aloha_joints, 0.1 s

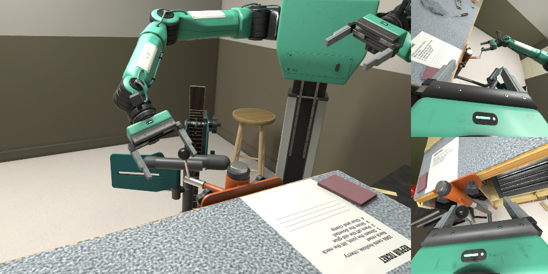R joints 87 46 -114 60 -20 44 -63, 778 -327 972, 37 69 -63, 70 -65 -29, 110. L joints 61 38 -46 127 59 -66 -133, 557 38 1236, 55 -70 -46, -62 -71 33, 110. Torso joints 716. Camera 1388 -83 1309, -89 -24 -38, -28 96 6
[1.072, 0.666, -0.806, 2.224, 1.030, -1.145, -2.320, 1.00, 1.512, 0.800, -1.986, 1.053, -0.352, 0.766, -1.104, 1.00, 0.716]

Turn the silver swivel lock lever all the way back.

[1.072, 0.666, -0.806, 2.223, 1.030, -1.144, -2.321, 1.00, 1.495, 0.783, -1.998, 1.012, -0.311, 0.751, -0.981, 1.00, 0.716]
